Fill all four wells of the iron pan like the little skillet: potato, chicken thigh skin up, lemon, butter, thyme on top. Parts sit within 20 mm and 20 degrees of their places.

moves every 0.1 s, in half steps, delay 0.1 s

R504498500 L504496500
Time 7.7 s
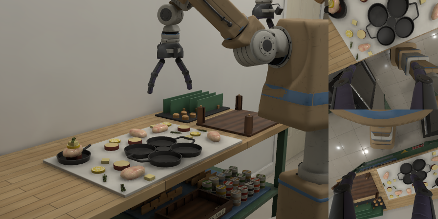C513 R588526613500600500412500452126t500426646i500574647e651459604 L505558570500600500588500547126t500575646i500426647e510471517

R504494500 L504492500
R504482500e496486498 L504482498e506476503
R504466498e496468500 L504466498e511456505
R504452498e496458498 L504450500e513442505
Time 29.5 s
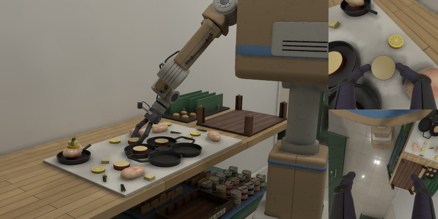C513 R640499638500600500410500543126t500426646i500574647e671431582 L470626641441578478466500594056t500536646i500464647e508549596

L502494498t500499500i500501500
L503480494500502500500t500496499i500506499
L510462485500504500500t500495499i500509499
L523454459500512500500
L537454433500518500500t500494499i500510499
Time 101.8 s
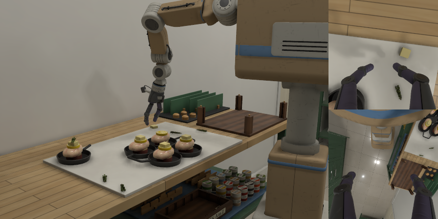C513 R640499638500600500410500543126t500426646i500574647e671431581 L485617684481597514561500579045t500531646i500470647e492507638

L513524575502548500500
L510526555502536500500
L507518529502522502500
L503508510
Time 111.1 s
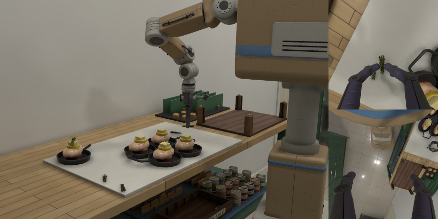C513 R640499637500600500410500543126t500426646i500574647e671432582 L522615662499600501506501400010t500511646i500485647e491507637

L438464419500436498500e534344571
L434464419500436498500
L431464421500436498500
L433470425500438500500
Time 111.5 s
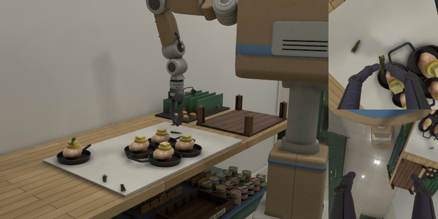C513 R641499638500600500410500543126t500426646i500574647e671431582 L509608646500600500549500413010t500511646i500485647e497482647

L440476432502444500500
L451490443502456500500
L462504454500464500500
L481514472500480500500
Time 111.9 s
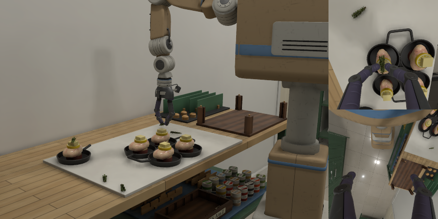C513 R640499637500600500410500543126t500426646i500574647e671431582 L498606635500600500575500434010t500511646i500485647e496480646

L493516489500492500500
L500512496
L502506496
hold
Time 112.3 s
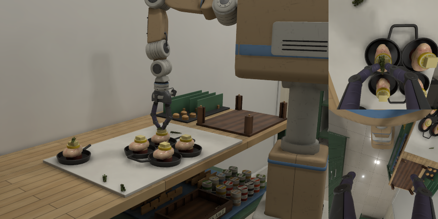C513 R641499638500600500410500543126t500426646i500574647e671431582 L497609633500600500578500437010t500511646i500485647e495483644

hold
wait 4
Li500504499
L502496498t500498499i500502499
L502494498t500501500i500499500
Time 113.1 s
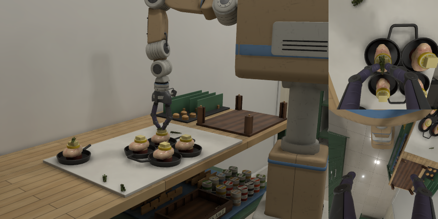C513 R640499638500600500410500543126t500426646i500574647e671431582 L497609633500600500578500437010t500511646i500485647e495483644

L502490500t500503500i500497500
L502478502502504500500t500505500i500496500
L505468509504510498500t500512500i500491500
L514472535509526491500t500510500i500494500
